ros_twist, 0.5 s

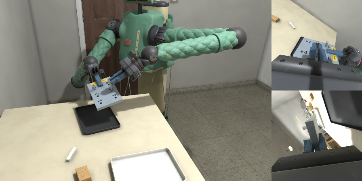R 815 345 143, 46 86 -24, -30 -10 -95, 15. L 823 432 198, 76 -45 -47, -39 -89 22, 8. Camera 1512 1107 622, -70 -55 -44, -62 79 0

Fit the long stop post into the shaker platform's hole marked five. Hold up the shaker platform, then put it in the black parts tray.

right_twist: {linear: {x: 0.000, y: 0.000, z: 0.000}, angular: {x: 0.00, y: 0.00, z: 0.00}}
right_gripper: {position: 0.000}
left_twist: {linear: {x: -0.006, y: -0.003, z: -0.023}, angular: {x: 0.00, y: 0.00, z: 0.00}}
left_gripper: {position: 0.000}
